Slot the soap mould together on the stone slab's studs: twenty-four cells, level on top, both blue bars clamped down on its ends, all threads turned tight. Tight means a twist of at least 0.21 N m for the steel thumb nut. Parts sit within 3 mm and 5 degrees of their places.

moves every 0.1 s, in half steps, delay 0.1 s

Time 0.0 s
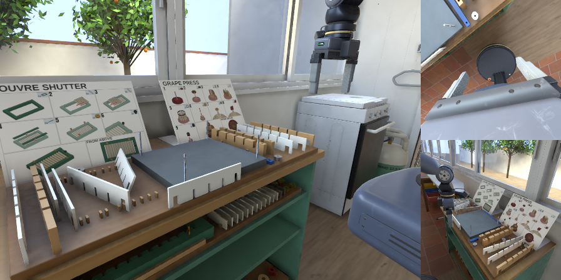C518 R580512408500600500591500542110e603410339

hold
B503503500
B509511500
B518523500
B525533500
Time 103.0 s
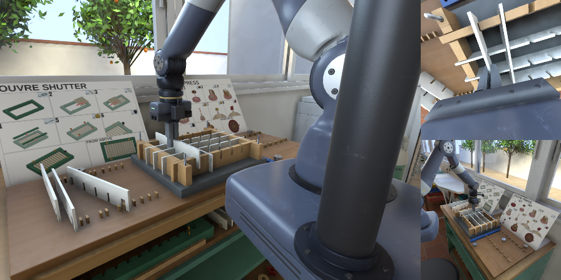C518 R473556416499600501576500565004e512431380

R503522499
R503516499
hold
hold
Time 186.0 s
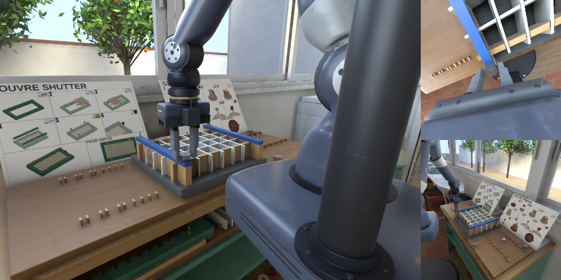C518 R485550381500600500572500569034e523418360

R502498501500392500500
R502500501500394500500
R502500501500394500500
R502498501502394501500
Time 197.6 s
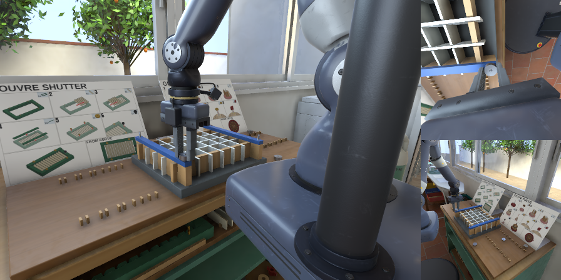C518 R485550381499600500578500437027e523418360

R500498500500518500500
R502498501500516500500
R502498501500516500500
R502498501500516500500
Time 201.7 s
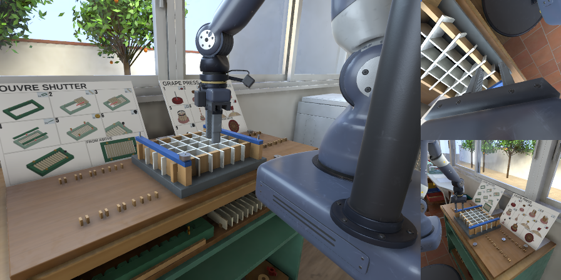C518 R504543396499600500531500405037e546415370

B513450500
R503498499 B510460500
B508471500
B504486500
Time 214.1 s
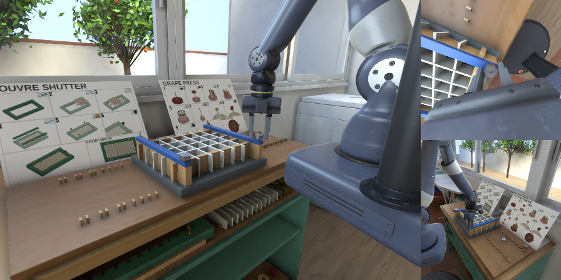C518 R538551426500600500600500494034e567418397

R503498499500392500500
R503498499500390500500
R502500501500392500500
R502500501500392500500
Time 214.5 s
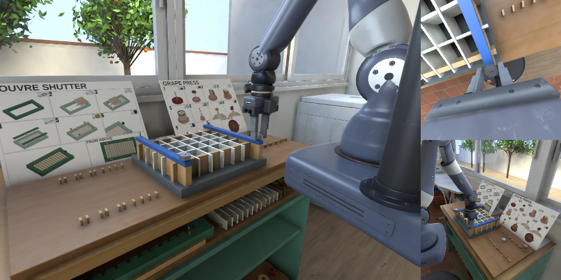C518 R538551426500600500565500576034e567417397

R502500501500392500500
R501498498500390500500
R501500498500390500500
R502500501500392500500
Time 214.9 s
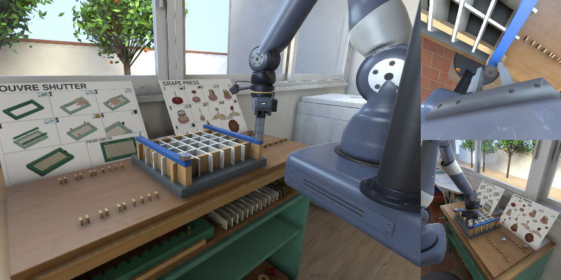C518 R538551425500600500498500600034e567417397

R502500501500392500500
R502498501500390500500
R503498499500392500500
R500498500500392500500
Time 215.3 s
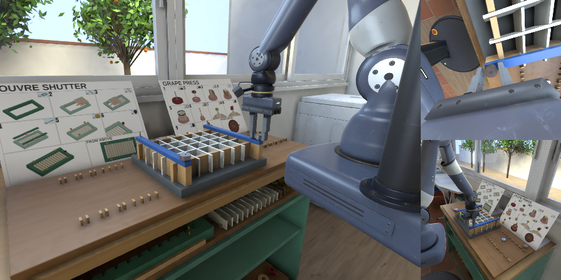C518 R538551426500600500419500559034e567417397

R500500500500392500500
R502500501500392500500
R503500499500392500500
R503500499500400500500
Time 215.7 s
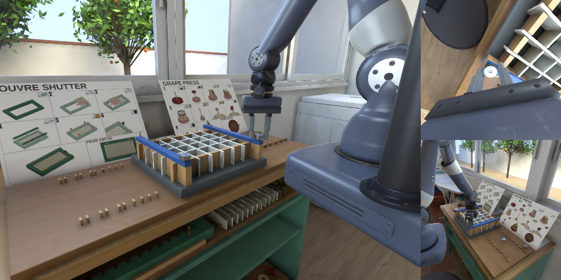C518 R538551426500600500402500482034e567418397

R500498500502436501500
R500498500502476501500
R503500499500496500500
R503500499
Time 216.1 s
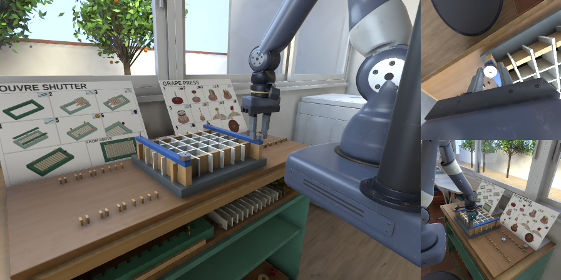C518 R538551426500600501411500454034e567417397

R502500501500502500466
hold
hold
hold
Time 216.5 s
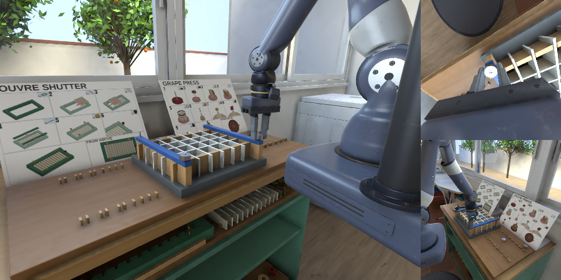C518 R538551426500600501411500455027e567417397

R501498498500508500500
R501498498500546500500
R501498498500586500500
R500498500500606500500
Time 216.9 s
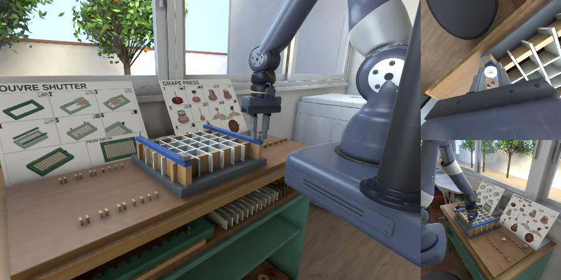C518 R538551426500600501403500476027e567417397

R500498500499610502500
R500498500500610500500
R500498500500610500500
R500498500502608501500
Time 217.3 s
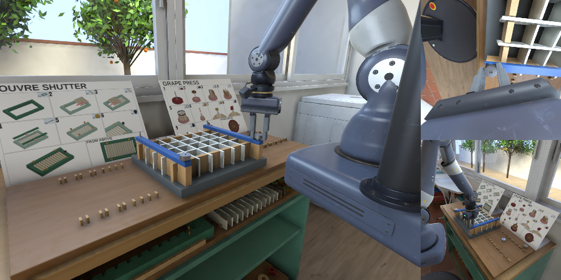C518 R538551426500600500422500563027e567418397

R500498500502610501500
R500498500501608503500
R500498500501610503500
R500498500500610500500
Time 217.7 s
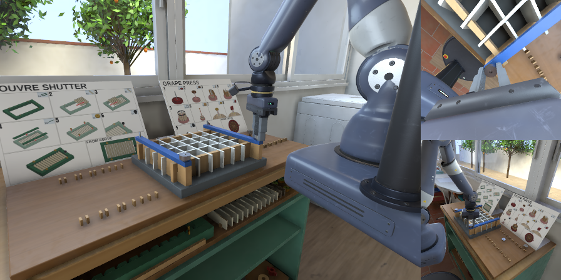C518 R538551426500600500483500599027e567418397

R500498500500608500500
R500498500502610501500
R500498500502610501500
R500498500502608501500
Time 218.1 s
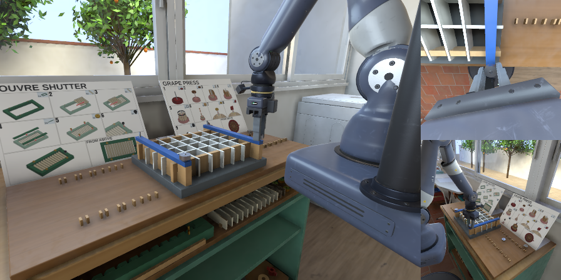C518 R538551426500600500569500573027e567418397

R500498500500608500500
R500498500500608500500
R500498500502608501500
R500498500502610501500
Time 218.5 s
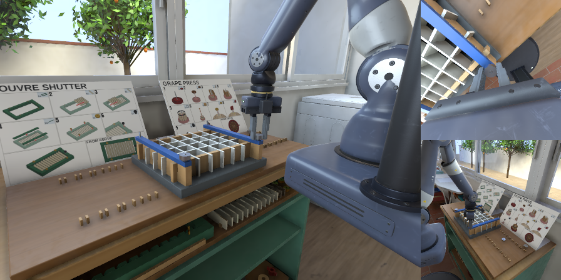C518 R538551426500600500600500509027e567418397

R500498500500610500500
R500498500499610502500
R500498500501608503500
R500498500502608501500
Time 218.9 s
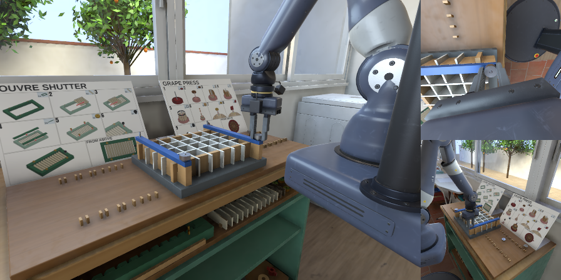C518 R538551426500600500568500427027e567418397

R500498500502612501500
R500498500502612501500
R500498500502608501500
R500498500502608501500
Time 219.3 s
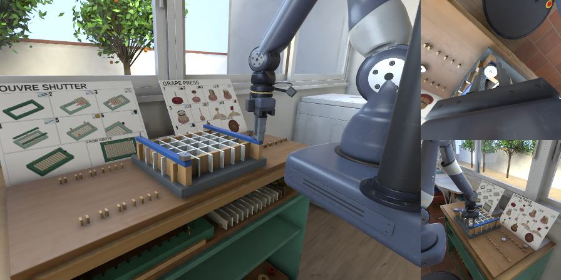C518 R538551426500600500502500400027e567418397

R500498500502602501500
R500498500502562501500
R500498500500522500500
hold
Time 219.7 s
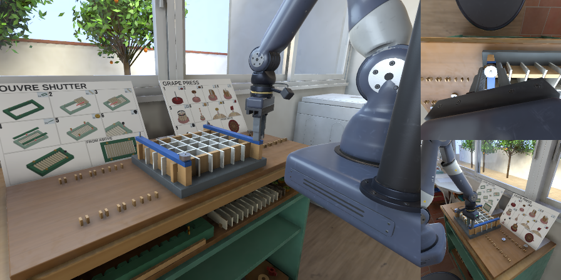C518 R538551426500600500446500416027e567418397

hold
R500498500502500501510
R500498500502500501507
R503498499500498500500
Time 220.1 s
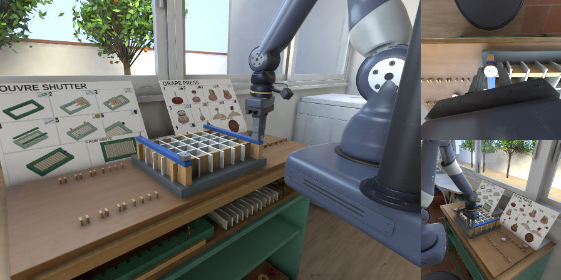C518 R538551426500600501445501417034e567418397

hold
R503500499500492500500
R501500498500454500500
R501498498500414500500
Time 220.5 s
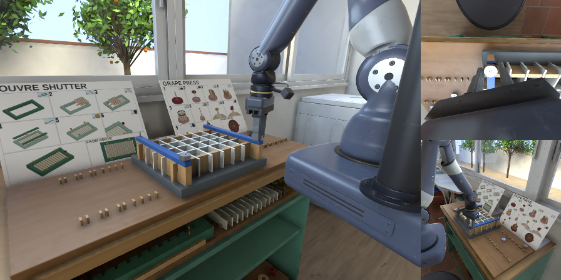C518 R538551426500600501458501409034e567417397

R503498499500394500500
R502500501500392500500
R502500501500392500500
R502500501498392499500
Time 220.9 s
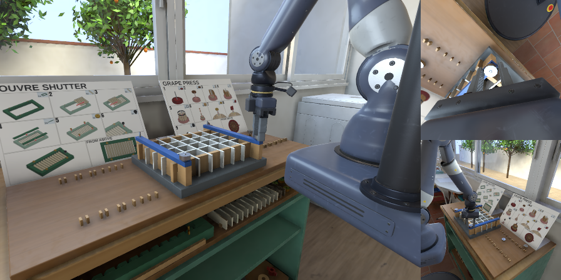C518 R538551426499600501536501407034e567417397

R503498499498390499500
R501498498500390500500
R500500500500392500500
R500500500500390500500
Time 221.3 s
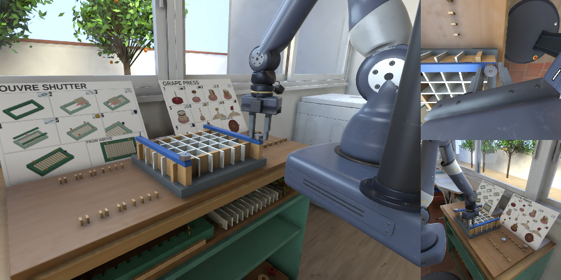C518 R538551425500600500589500454034e567417397

R502500501500392500500
R503498499500392500500
R503498499500392500500
R500500500500392500500
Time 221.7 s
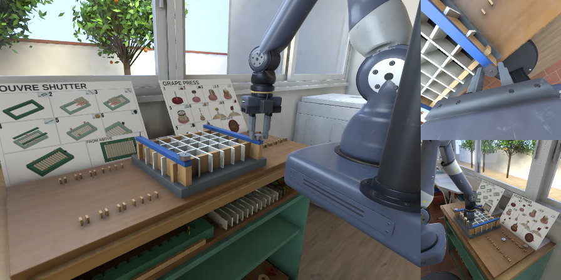C518 R538551426500600500594500534034e567417397

R502500501500390500500
R502500501500390500500
R503498499500390500500
R501498498500390500500
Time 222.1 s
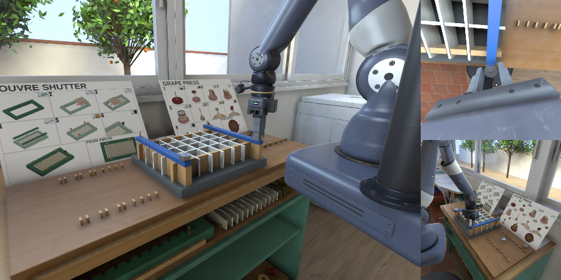C518 R538551426499600500529500596034e567417397

R500500500500392500500
R502500501501392498500
R502500501501392498500
R501498498500392500500
